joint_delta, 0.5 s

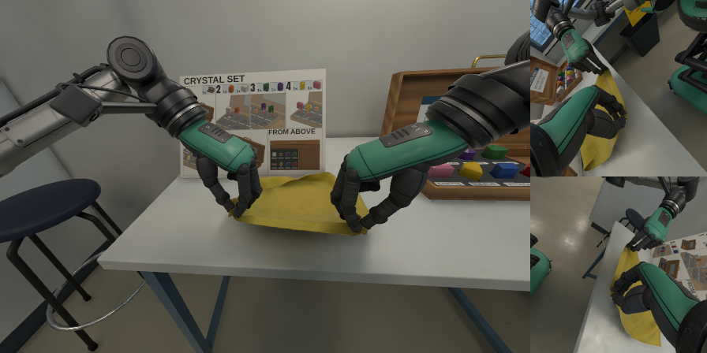R joints 113 57 -59 117 112 -80 -16, 482 -99 82, 0 1 -100, 19 98 1, 0, tips 14 43 122, 23 55 125, 6 55 125, -10 43 56, -22 42 51. L joints 118 48 -67 102 122 -85 -39, 511 90 78, -1 0 -100, 15 99 0, 0, tips 16 -42 122, 23 -55 125, 5 -53 123, -10 -43 56, -22 -42 51. Torso joints 44. Base. Head 6 5. Camera 294 10 266, 85 10 -51, 9 -99 -5

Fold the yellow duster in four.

R636435542380594369518501t503512495i499494497m500493496r500500500l501500500 L650457525460549441660500t501488495i499506498m500504498r500500500l501501500 B500500500
